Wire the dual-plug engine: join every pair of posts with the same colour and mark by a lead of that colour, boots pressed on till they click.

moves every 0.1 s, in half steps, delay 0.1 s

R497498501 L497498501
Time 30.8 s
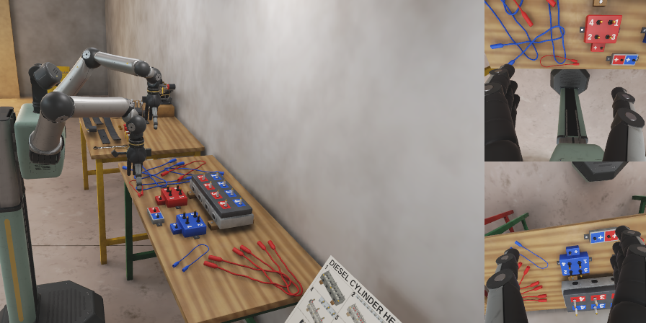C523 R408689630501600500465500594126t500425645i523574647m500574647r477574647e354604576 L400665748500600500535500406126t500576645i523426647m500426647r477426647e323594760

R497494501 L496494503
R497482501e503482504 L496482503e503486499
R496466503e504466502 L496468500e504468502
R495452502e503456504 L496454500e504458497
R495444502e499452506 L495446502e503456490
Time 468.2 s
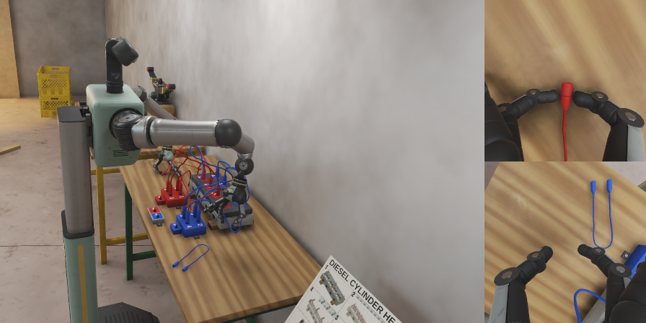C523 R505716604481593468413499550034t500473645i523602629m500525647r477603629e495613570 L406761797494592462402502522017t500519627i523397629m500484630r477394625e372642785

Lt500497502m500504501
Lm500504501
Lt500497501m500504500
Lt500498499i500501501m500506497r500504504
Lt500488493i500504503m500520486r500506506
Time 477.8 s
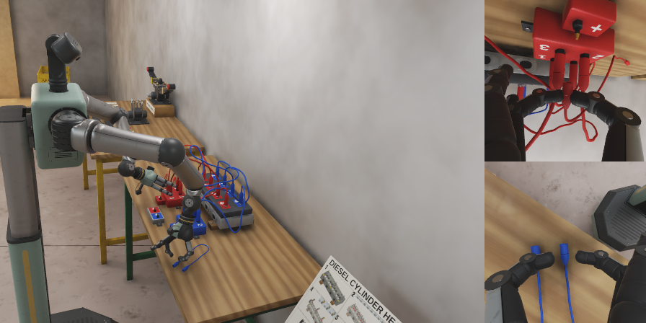C523 R455752586479592466413499550025t500477629i523599632m500520631r477603628e449632565 L422733710565553554437500577007t500515629i523424646m500491631r477424646e354664753

hold
Ri500501499
Li500499500r500499499
Rr500502498
L495504497502500496500
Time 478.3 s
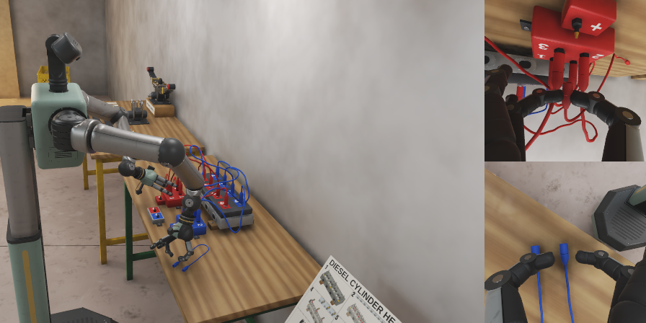C523 R455752586479592466413499550025t500478629i523603629m500520631r477601631e449632565 L422733711565553554437500577007t500515629i523423645m500491631r477423646e354663753

L488514496506500489500
L486520497509500487500
L486522497509500487500
L488534498506500489500
L492556498
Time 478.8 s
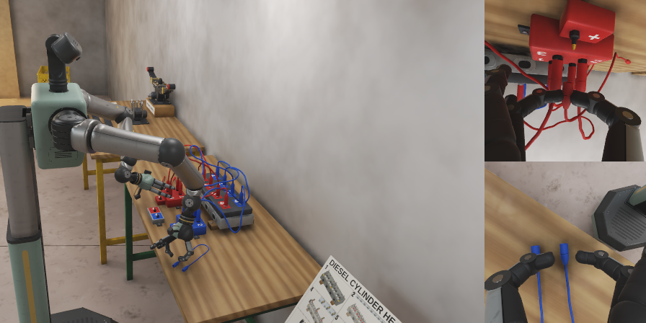C523 R455752586479592466413499550025t500478629i523602629m500520631r477601631e449632565 L420736710570545556437501577007t500515629i523423645m500491631r477423645e363661748

L494556499
L493530496
L493508496
L496502500500500500500t500492496
L497502501
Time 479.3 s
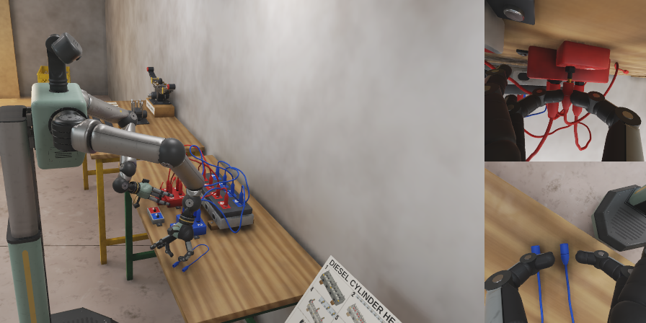C523 R455752586479592466413499550025t500478629i523602629m500520631r477601631e449632565 L419746710571542557437502577007t500515629i523423645m500491631r477423645e369664742

L498502499
L498502499
hold
hold
Lt500490495m500515490
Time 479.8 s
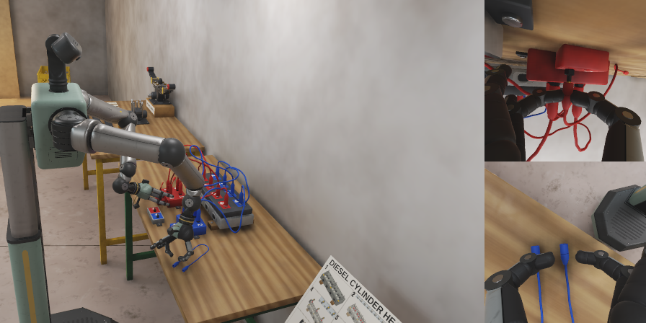C523 R455752586479592466413499550025t500478629i523602629m500520631r477601631e449632565 L419747710571542557437502577007t500515629i523423645m500491631r477423645e369664741

L498500499t500487493i500499500m500520486r500499500
L498508499495500504500t500481487i500498499m500528476r500498499
L498516499494500508500t500477482m500533468
R497498501 L498522499493500510500t500475480m500535464r500499500
L496526498490500510500i500501500r500501500
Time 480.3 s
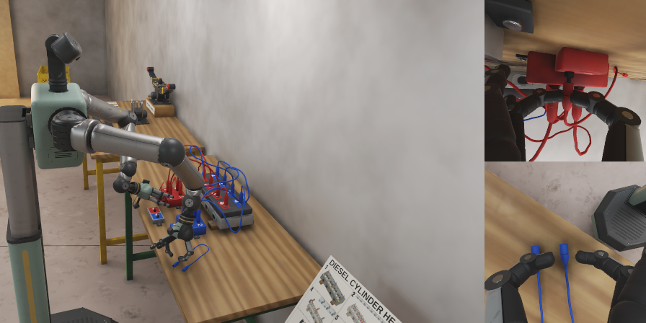C523 R455752586479592466413499550025t500478629i523602629m500520631r477601631e449632565 L419748710569545556437502577007t500515629i523421645m500491631r477421644e368664742

Lr500501501
Li500501501
L500512500499500502500
L500510500
hold
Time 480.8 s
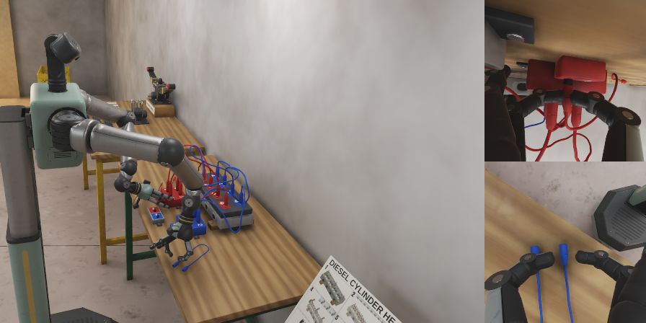C523 R455752586479592466413499550025t500478629i523602629m500520631r477601631e449632566 L418750710567550554436501577006t500515629i523422645m500491631r477421645e367664743

hold
R500512500506500497500e499512486
R503526499510500494500e494524472
R501526498e491526475
R500518500503500499500e497522494
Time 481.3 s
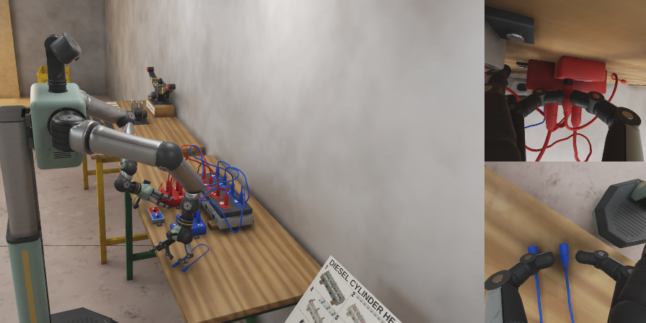C523 R455756586482594470413499550025t500478629i523602629m500520631r477601631e448634562 L418750710567550554436501577006t500515629i523422645m500491631r477422645e367664744

R500518500e497516501
R499520502
R499516502
R499518502t500502500m500498500r500502498
Rt500505501m500495500
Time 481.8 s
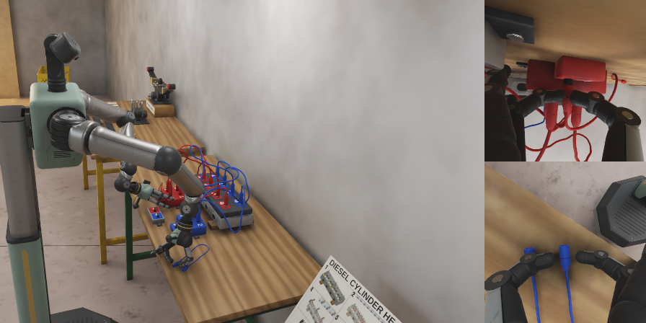C523 R456759586483594470413500550025t500478628i523602629m500520631r477601631e448638562 L418750710567550554436502577006t500515629i523422645m500491631r477422645e367664743

Rt500505501
R497516501m500495500r500501499
Rt500503501m500495500
Rt500502502m500495500
Rt500502501m500495500
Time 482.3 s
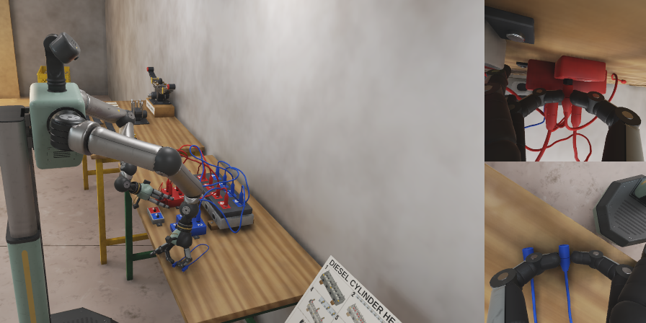C523 R455760586482594471413499550011t500485628i523602629m500514631r477603628e448639562 L418750710567550554436501577006t500515629i523422645m500491631r477422645e367664743

Rt500500501m500499500
Rt500507495i500497502m500485491r500497503
Rt500516488i500494505m500473478r500495505
Rt500523482i500494505m500466467r500491507
Rt500522483i500494505m500467468r500492507
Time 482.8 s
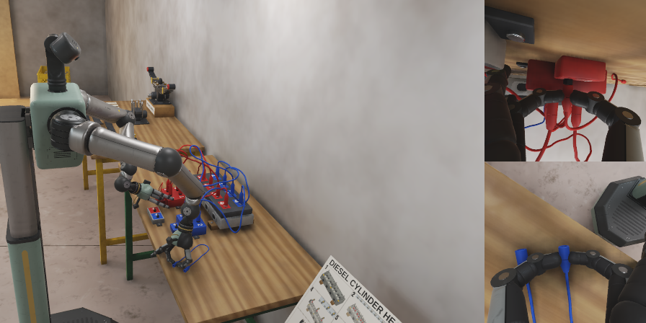C523 R456761586481594472413497550006t500487627i523599632m500511630r477604628e447639562 L418750710567550554436501577006t500515629i523422645m500491631r477422645e367664743

Rt500523483i500494505m500465468r500493506
Ri500493505r500494505
Ri500493504
Rt500522484i500493504m500466469 Lt500476481m500534467r500501500
Rt500519486i500493504m500469473 L500506500t500478483m500532471
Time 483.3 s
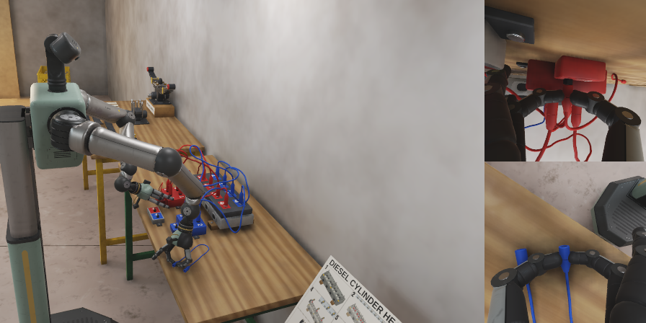C523 R456761586481594472413497550006t500487628i523589639m500511630r477603628e447639562 L418750710567550554436501577006t500515629i523422645m500491631r477422645e367664743

Rt500518487i500493504m500471476 L500502500t500484489m500525481
Rt500517489i500493504m500472478 L500500500t500494497m500510495r500499500
Rt500516489i500494503m500473479 Lt500501500m500501500
Rt500515490m500474480 Lm500499500
Ri500497501m500475481 Lt500501500
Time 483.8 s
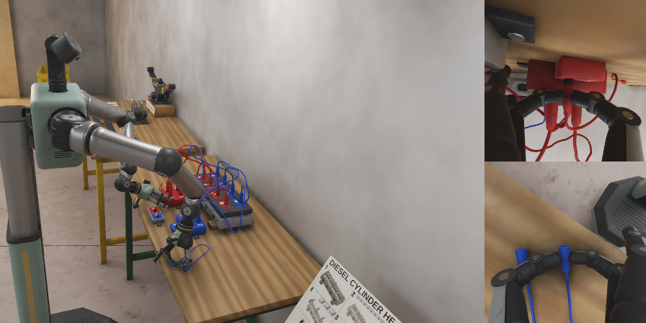C523 R456761586481594472413497549006t500487628i523580644m500510630r477603628e447639562 L418750710567551554437502577007t500516629i523422645m500491631r477421645e366664744

Rt500515491m500475482 Lt500501500m500498500
Rm500476482 Lt500503500m500497500
Rt500514491 Lt500507500i500492496m500491500r500492496
L500500500t500511500i500486492m500489499r500486492
Rm500476483 Li500484491m500489500r500483489
Lt500505500i500487491r500485489
Lt500501500i500488491m500496500r500489491
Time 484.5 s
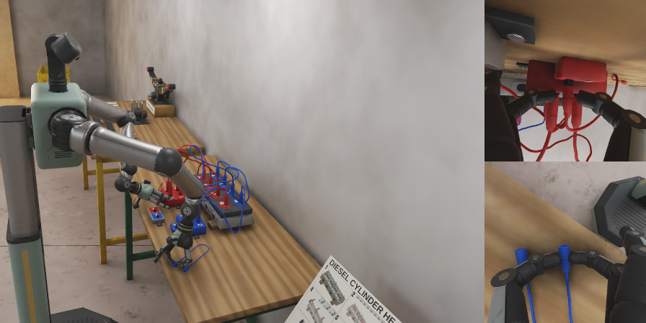C523 R456761586481594472413497549006t500487628i523578645m500510630r477603628e447639562 L419751710567551554436502577027t500525629i523411639m500480630r477410639e367664743

Lt500499500i500495495r500492494
Li500496497
Li500496497
hold
Li500496496
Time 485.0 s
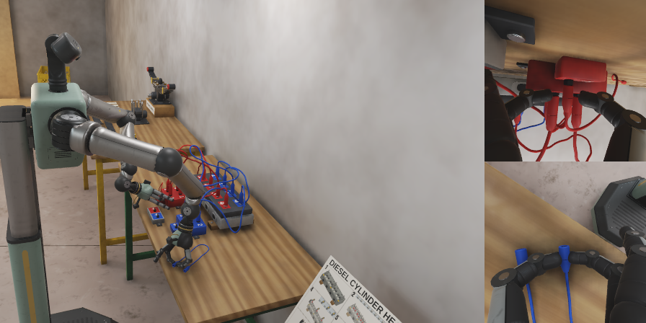C523 R456761586481594472413497549006t500487628i523578645m500510630r477603628e447639562 L419751710567551554436502577032t500526629i523403634m500477631r477398629e367664743

Li500496496
Lr500500499
Li500498498
Lr500499499
Lr500496496
R498500499 L496496498499500502500i500495495r500496496
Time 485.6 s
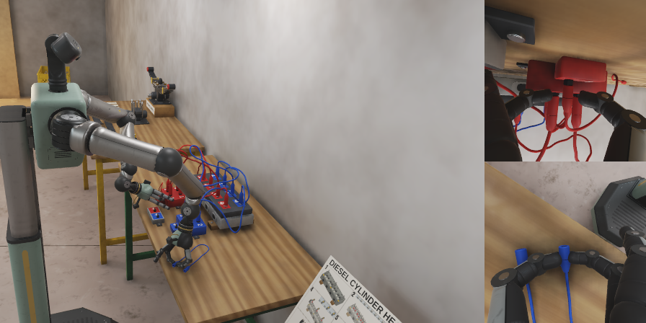C523 R456761586481594472413497549006t500487628i523578645m500510630r477603628e447639562 L419751710567551554436502577031t500526629i523403634m500477631r477400632e367664743

R498480499499502497500 L488476493496504507500
R499454497501504494500 L475456491491508513500r500498498
R497424501508510489500t500513492i500499500m500479485r500494505 L455436499484516521500
R494404503516516483500t500509494i500497501m500484489r500494505 L438424506480526528500
R492400516520522475500t500506497m500489493r500494505 L431424522479534532500
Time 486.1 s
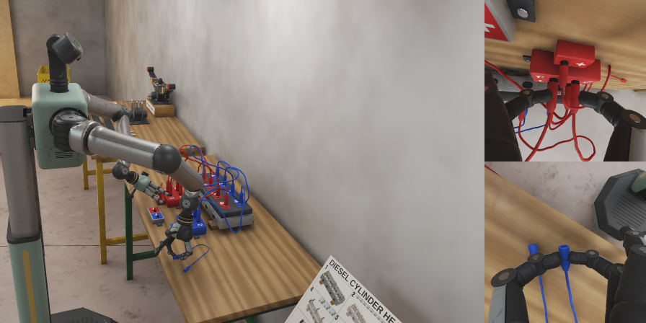C523 R456749586485596477416500554006t500487628i523577645m500510630r477597634e446633554 L412740709564564543444501583031t500526629i523402633m500477631r477401632e356660753

R487408529521526466500t500507496i500499501m500487492r500493505e470454425 L430438542478538533500
R489424542520526458500t500506497m500489494r500493504 L430450563478540536500
R490444549519524456500t500507496i500501500m500489493r500495503 L433464578480542537500
R488458557522522455500i500501499r500495503 L439476592482542538500
R487470563525520457500r500494504 L445484602485544537500
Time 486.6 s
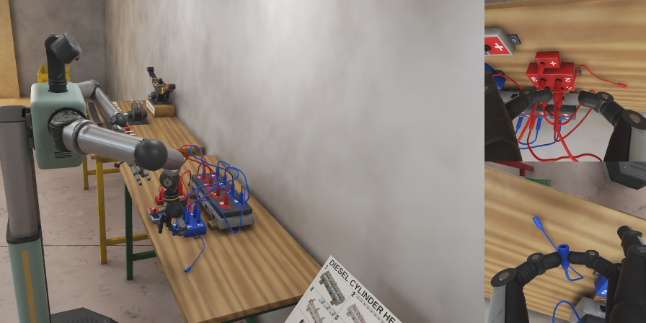C523 R454728597518598496433515573006t500486628i523576646m500510630r477587640e439623536 L393726722548587507477505597031t500525629i523402633m500476631r477401632e316636772

R486480569531518460500i500502499m500488492r500495503 L458490604490546536500
R487486575534518462500t500508495i500501500m500486491e520518540 L471498600494548533500
R485492583539518464500m500488492r500499500e524526553 L484502594499550531500
R482496588540516467500t500509495m500485491e528540571 L498504585504552527500
R486498569529512475500t500511494m500483489r500499500e525542568 L503504558505540521500
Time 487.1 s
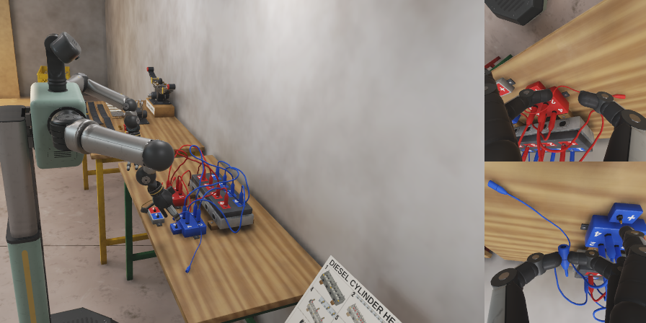C523 R451724618553583518453511588006t500486628i523577645m500510630r477582644e443627544 L384725748518597486521510597031t500525629i523402633m500477631r477401632e303629771

R489496542517506484500t500512492m500481486r500498501e515528549 L502502530503524511500
R490496524513502489500t500510494m500483489r500497501e507516533 L501500514504514505500
R491498518509502491500t500507496i500498501m500488493r500496502e508522532 L500500509504512505500
R494496520509502491500t500506497i500499500m500489494r500497501e504524534 L502498510504512505500
R495498522509502491500r500498501e502534535 L504502514503512504500
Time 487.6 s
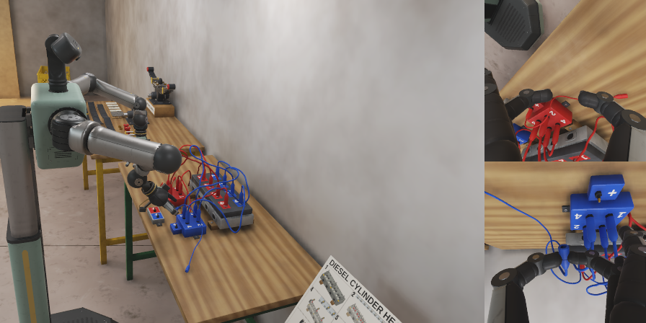C523 R449723629565572527459504591006t500487628i523577646m500510631r477579645e447635558 L384726756506599486540510591031t500525629i523402633m500477631r477401632e312628772

R492498528509502491500i500501499m500489493e499554531 L504504514503510504500
R485498537510500494500e480590499 L502502513503512504500
R487496529511502492500e457620457 L502500510503512504500
R498502521508506489500t500508495m500488492e439630454 L502500513504516505500
R500510525506510485500t500509494m500485490e445608484 L508500515506522506500
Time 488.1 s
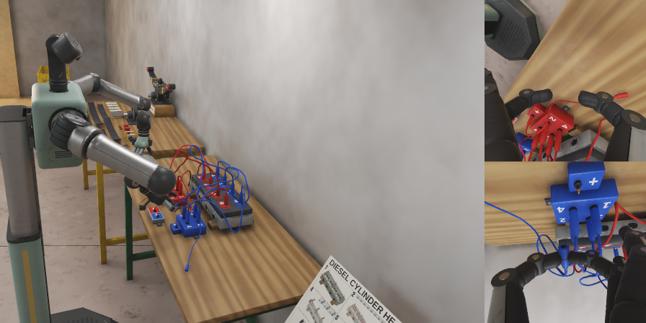C523 R448723637570564531461499592006t500486628i523577645m500510631r477577646e443655558 L386727761501599488550510586031t500525629i523402633m500477631r477401632e317628772

R500516534504512484500t500511493m500483488e466572518 L510504519506524506500
R499516540505512482500t500512492m500480486e490536544 L511504522506524506500
R499520540506510485500t500510494i500499501m500483489r500498500e506512557 L511506526508526506500
R506528528502506492500t500507496i500497502m500488493r500497501e521484559 L519510533511538506500
R512532511t500506496i500498501m500489493r500499500e531462553 L526512536514552508500
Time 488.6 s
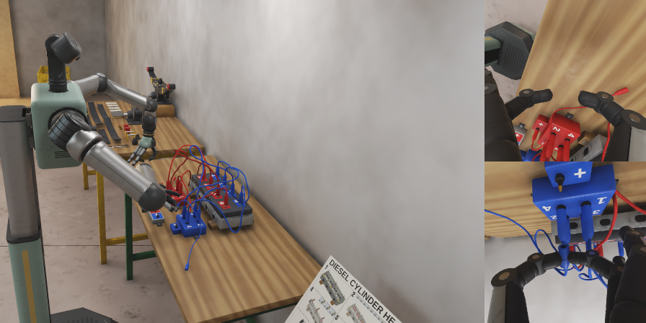C523 R449729646581554525470500596006t500487628i523577645m500510631r477576646e435673562 L388729767493600495569508572031t500525629i523402633m500477631r477401632e326627771

R510520498t500507496i500499500m500488493r500501500e523468533 L532514538517556507500
Rt500506496i500501499m500489493e510486512 L536516535518556505500
Ri500502499 L538518531517556502500
Rr500501499 L540520531516558500500
L545524526516558500500
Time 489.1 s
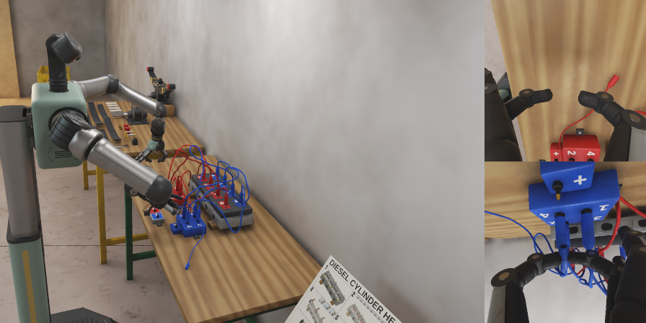C523 R451732647581553525471500596006t500486628i523576645m500510631r477577646e438669569 L398734778491599514596505528031t500525629i523402633m500477631r477401632e340626768

L550526522517556498500
L558530519516556495500
L562534515514558494500
L570540505514556494500
L574542501515552492500e535538480
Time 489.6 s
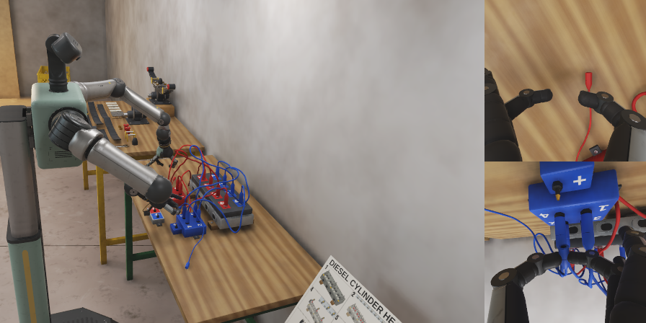C523 R451732647581553525471500596006t500486628i523577645m500510631r477577645e438669569 L414743785506596529597502474031t500525629i523402633m500477631r477401632e349630765

L561536496510540494500e527538483
L540524492507526495500
L520510492505512496500
L505500496
hold
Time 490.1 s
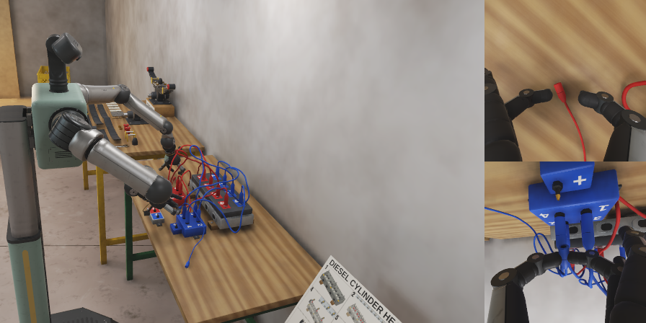C523 R451732647581553525471500596006t500486628i523577645m500510631r477577645e438669569 L427750784517593533586502450031t500525629i523402633m500477631r477401632e356636761

hold
hold
R498498499
hold
L497498496
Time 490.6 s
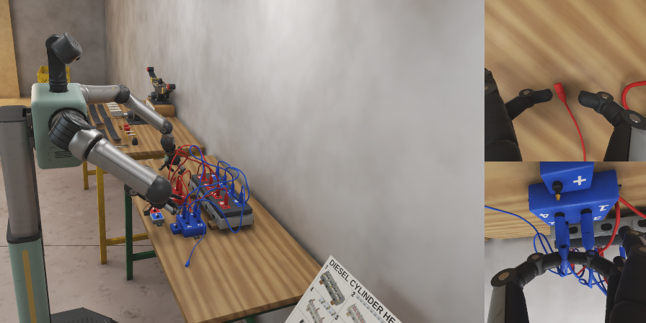C523 R451732647581553525471500596006t500486628i523577645m500510631r477577645e438669569 L427750784518593533587501450031t500525629i523402633m500477631r477401632e356636761

hold
hold
R496500498501500498500
R496514498501500494500
R497528496502500492500
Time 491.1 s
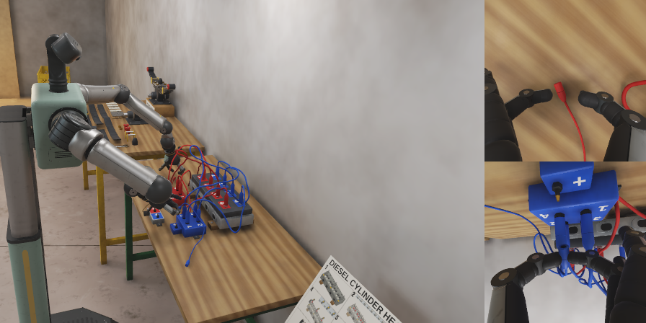C523 R451733647581552525471500596006t500486628i523577645m500510631r477577645e438669569 L427750784518593533587501450031t500525629i523402633m500477631r477401632e356636761

R496532495503500490500
R496534495502500488500
R496534495501500489500
R496530495503500490500
R496518495
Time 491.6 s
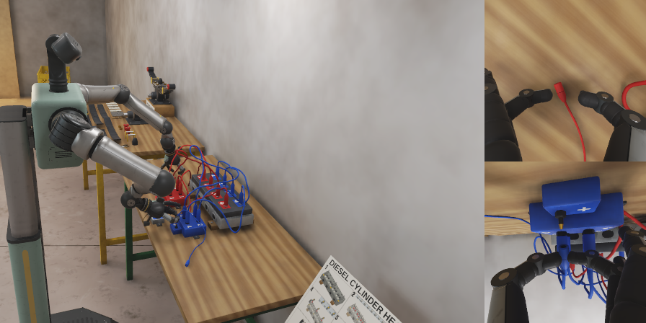C523 R451742647586544526471501596006t500486628i523577645m500510631r477577645e439668581 L427750784518593533587501450031t500525629i523402633m500477631r477401632e356636761

hold
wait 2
R499498497
hold
R497502496
R497508496
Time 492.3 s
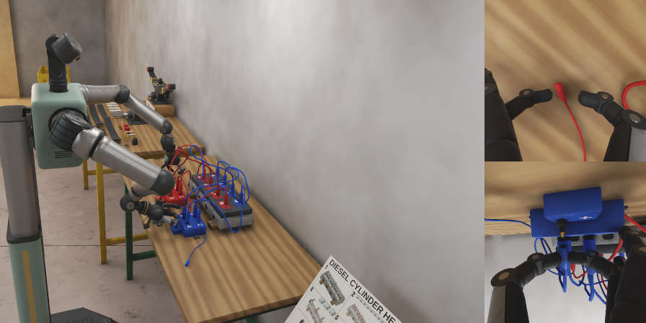C523 R450744646587542526471501596006t500486628i523577645m500510631r477577645e439669583 L427750784518593533587501450031t500525629i523402633m500477631r477401632e356636761

R496512498
R498514499
R496510498
R493504496t500507496i500501500m500488493
R491502495m500490494
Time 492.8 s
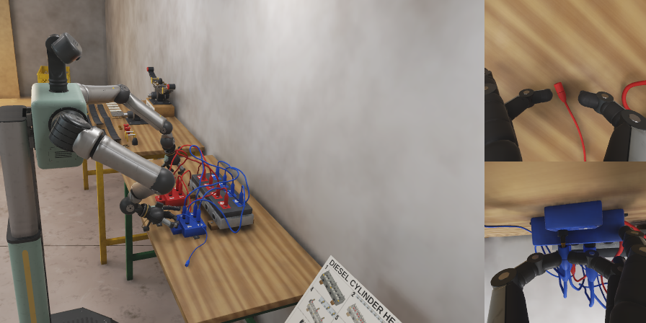C523 R450747646587542526471501596006t500486628i523577645m500510631r477577645e438669586 L427750784518593533587501450031t500525629i523402633m500477631r477401632e356636761

R492502494m500488493
R489502494t500509494m500486491
R489502494t500511493m500483488
Rt500512492m500481486
Rt500514491m500478484
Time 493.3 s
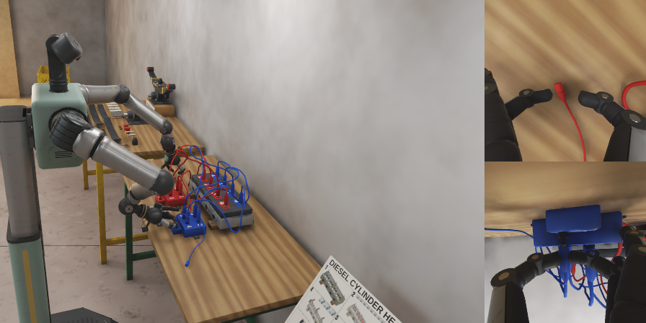C523 R449748646587542526471501596007t500486629i523578645m500511631r477577645e438670586 L427750784518593533587501450031t500525629i523402633m500477631r477401632e356636761

Rt500515490m500476482
hold
hold
R491502495t500517487m500473477r500501500
R491504495t500523481i500501500m500466466
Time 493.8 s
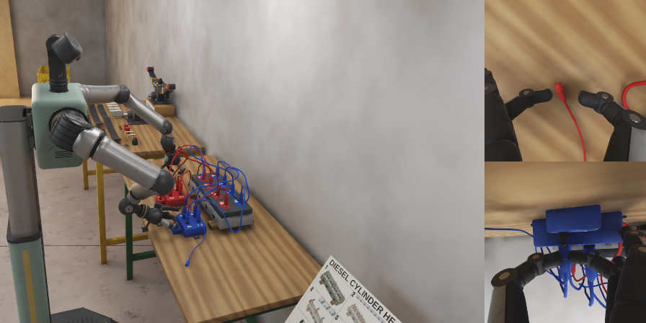C523 R449748646587542526471501596006t500487629i523578645m500510631r477577645e438670586 L427750784518593533587501450031t500525629i523402633m500477631r477401632e356636761

R491510495499500506500t500523480m500465465
R489518494496500512500t500525479i500499500m500464463
R487524495494500515500i500499500
R488526493494500515500m500464463r500499500
R488522493m500464462
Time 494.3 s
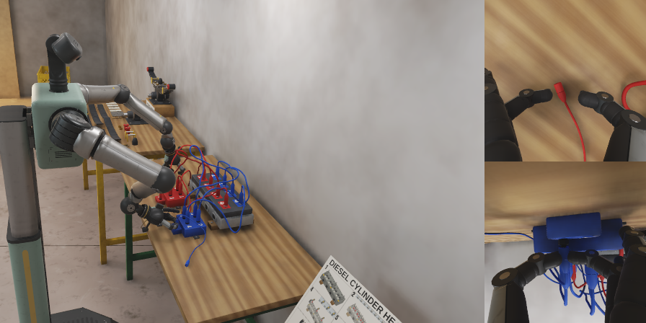C523 R450750646584547525471501596006t500487629i523577645m500510632r477578645e439668588 L427750784518593533587501450031t500525629i523402633m500477631r477401632e356636761

hold
hold
hold
hold
R486510492
R486502492t500520485m500469474
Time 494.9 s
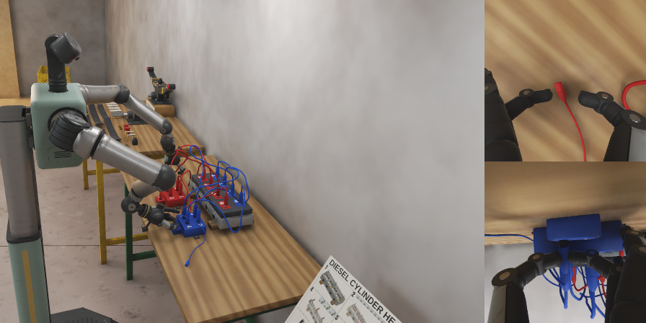C523 R450750646584549525471501596006t500487629i523578645m500510632r477577645e439667589 L427750784518593533587501450031t500525629i523402633m500477631r477401632e356636761

R488502493t500508496m500487493
Rt500499500m500499500
R488502493m500501500
Rt500499499
Rt500498499m500501499
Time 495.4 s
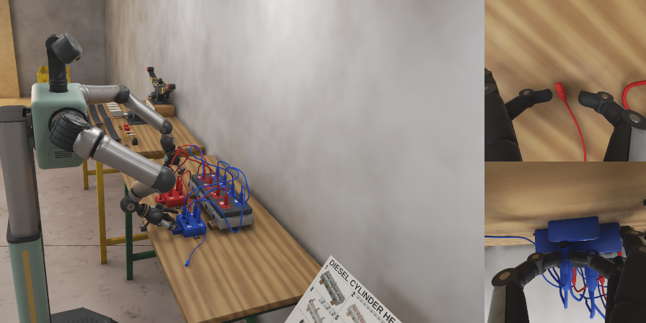C523 R448751645583551525471501596007t500486630i523578645m500511633r477577645e439668587 L426750784518593533587501450031t500525629i523402633m500477631r477401632e355636761

Rt500496499i500502499m500503499r500502499
Rt500494500i500509495m500507499r500509496
Rt500492500i500514492m500509499r500516491
Rt500490500i500514492m500510499
Rt500494500i500513492r500513491
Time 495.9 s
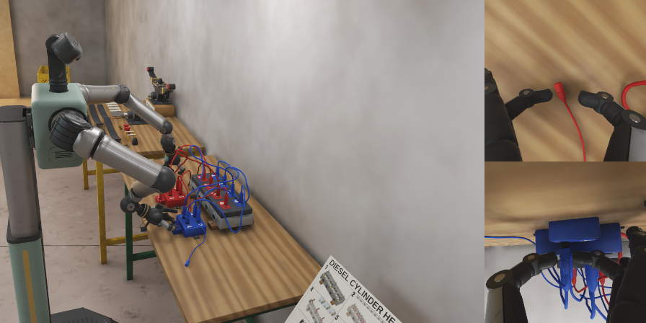C523 R448751645583551525471501596020t500480629i523587640m500518631r477587640e439668587 L427750784518593533587501450031t500525629i523402633m500477631r477401632e356636761

Rt500496500i500510493r500509494
Ri500509493r500507495
Rr500505496
R496496498501500503500i500504496r500504497
R485486490500496513500
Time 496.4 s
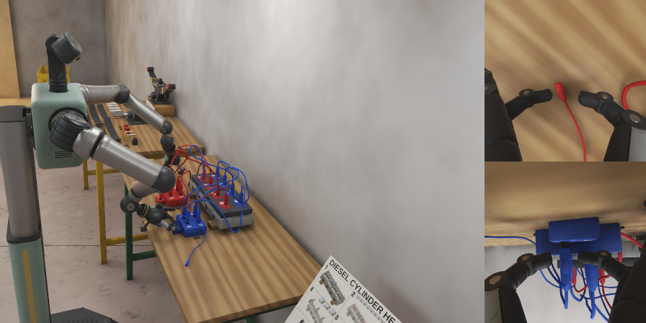C523 R448751645583551525471501596031t500475629i523601631m500523631r477600631e439668587 L427750784518593533587501450031t500525629i523402633m500477631r477401632e356636761

R476472478498492524500r500502498
R479464466495488527500i500501499e539396503
R485462460490484524500e540356531
R490460454486484522500e531330548
R492460451484484521500t500502500m500498500e519338510
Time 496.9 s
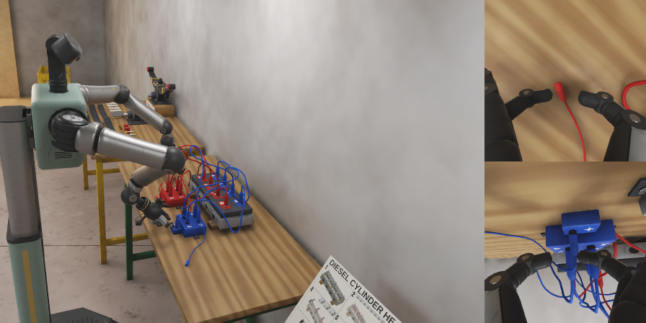C523 R443743639568567530461499592031t500474629i523602629m500523631r477602629e447648587 L427750784518593533587501450031t500525629i523402633m500477631r477401632e355636761

R496470457484484517500t500502499m500497499e514402428
R499480463486482513500t500508497i500498502m500488495r500498502e505452385 L497496496
R504486466484480512500t500503500i500501500m500498500r500501500e498470397
R505486469484480509500t500505499i500499501m500493498r500499501e494472426
R507486465480476512500t500499502i500501500m500504503r500501499e489468426
